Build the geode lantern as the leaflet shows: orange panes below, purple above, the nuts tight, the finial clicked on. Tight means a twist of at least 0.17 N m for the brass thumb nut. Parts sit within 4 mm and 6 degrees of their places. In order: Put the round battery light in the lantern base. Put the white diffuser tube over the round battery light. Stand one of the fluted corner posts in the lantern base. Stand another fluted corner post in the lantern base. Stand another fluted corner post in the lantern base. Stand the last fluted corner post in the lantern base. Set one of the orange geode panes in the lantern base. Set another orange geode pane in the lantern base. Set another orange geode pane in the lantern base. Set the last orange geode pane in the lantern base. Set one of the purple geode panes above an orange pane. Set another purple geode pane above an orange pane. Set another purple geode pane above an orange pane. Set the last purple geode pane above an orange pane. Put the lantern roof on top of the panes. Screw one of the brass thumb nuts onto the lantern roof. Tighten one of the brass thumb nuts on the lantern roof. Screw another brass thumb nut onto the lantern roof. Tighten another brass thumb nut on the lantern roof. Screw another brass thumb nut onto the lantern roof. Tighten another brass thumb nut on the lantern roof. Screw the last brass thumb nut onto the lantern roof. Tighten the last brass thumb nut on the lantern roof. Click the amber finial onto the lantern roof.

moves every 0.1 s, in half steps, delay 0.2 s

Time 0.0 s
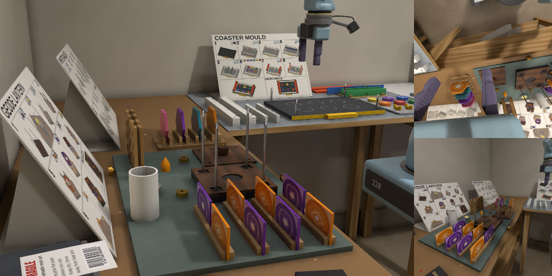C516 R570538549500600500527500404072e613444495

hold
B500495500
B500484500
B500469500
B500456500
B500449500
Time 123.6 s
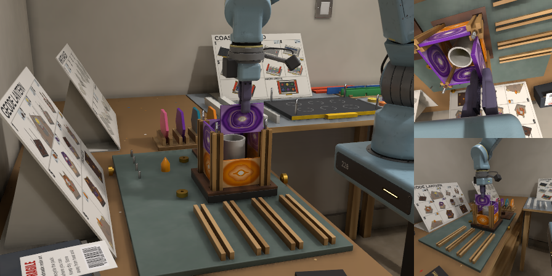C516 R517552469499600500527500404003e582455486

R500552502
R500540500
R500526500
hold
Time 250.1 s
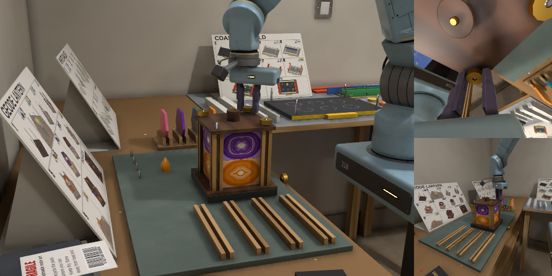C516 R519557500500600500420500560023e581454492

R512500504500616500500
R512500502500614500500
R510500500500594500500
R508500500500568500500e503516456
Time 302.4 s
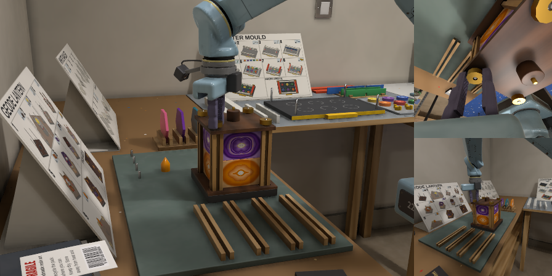C516 R504557469500600500538500592022e565479423

hold
hold
R500502498500494500500
R498502502500466500500
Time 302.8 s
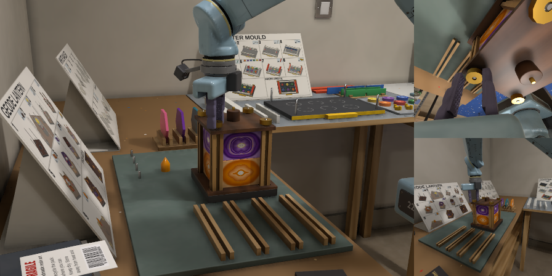C516 R504557469500600500539500592029e565479423

R494500508500434500500
R490498506500408500500
R488500500500392500500
R486500496500386500500
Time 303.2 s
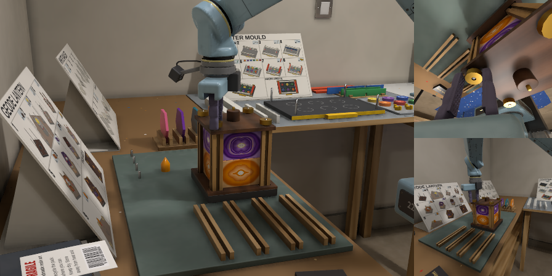C516 R503557470500600500504500600029e566476429

R486500494500384500500
R488500490500382500500
R492500488500384500500
R494500486500384498500
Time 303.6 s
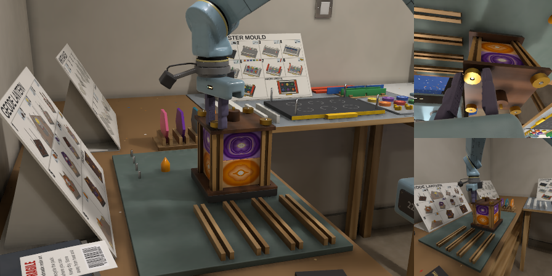C516 R500557469500600501426499568029e567471438

R498498486500384498500
R500500486498384500500
R504500486498384500500
R506500486500384500500
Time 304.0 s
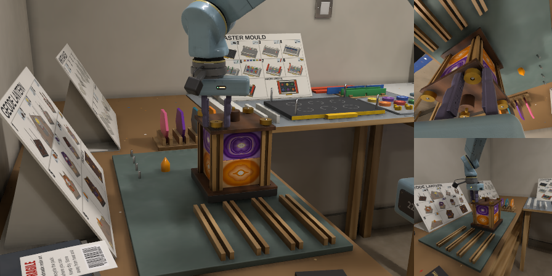C516 R499557466500600501401500486029e569468446

R510500488500384500500
R512500492500384500500
R514500494500384500500
R514500496500386500500
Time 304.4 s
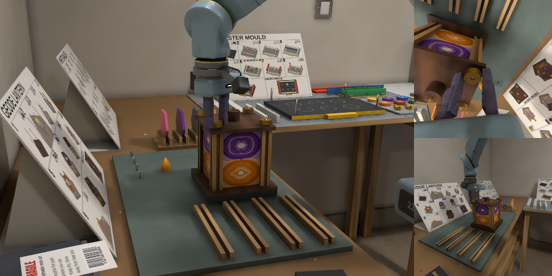C516 R501557463499600500449500414029e572466454

R514500500500384500500
R514500504500386500500
R514498506500390500500
R510498508500390500500
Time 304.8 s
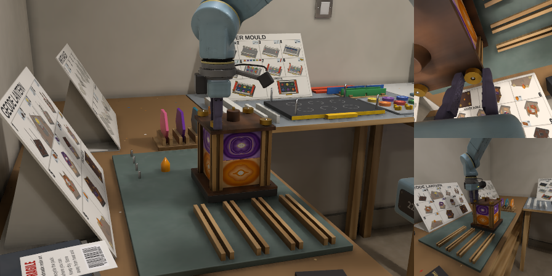C516 R504557463499600500534500406029e574464461

R508500510500390500500
R508502512500392500500
R504500514500392500500
R500500514500394500500
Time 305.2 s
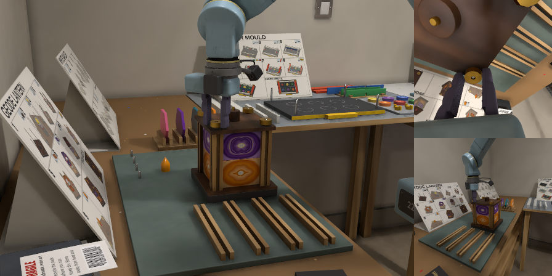C516 R506557465499600501593501463029e576463469

R498500514500396500500
R496500512500396500500
R494500512500396498500
R492502510500402498500
